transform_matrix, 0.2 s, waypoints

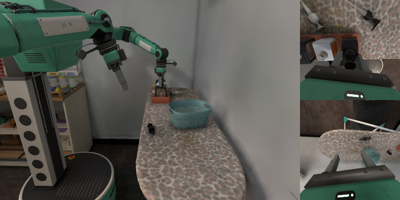R 461 -298 1005, 33 8 -94, -25 97 0, 71. L 611 298 841, 0 -1 -100, -22 -98 1, 48. Base. Camera 579 -910 1170, -4 94 -35, 100 4 -1
right matrix: -0.912 -0.248 0.328 0.461 -0.233 0.969 0.084 -0.298 -0.338 0.000 -0.941 1.005; gripper: 0.071
left matrix: 0.976 -0.216 -0.005 0.611 -0.217 -0.976 -0.008 0.298 -0.003 0.008 -1.000 0.841; gripper: 0.048
base: 0.000 0.000 0.000

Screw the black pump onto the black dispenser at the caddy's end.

right matrix: -0.912 -0.248 0.327 0.461 -0.233 0.969 0.085 -0.298 -0.338 0.001 -0.941 1.004
left matrix: 0.977 -0.214 -0.006 0.611 -0.214 -0.977 -0.008 0.297 -0.004 0.009 -1.000 0.842
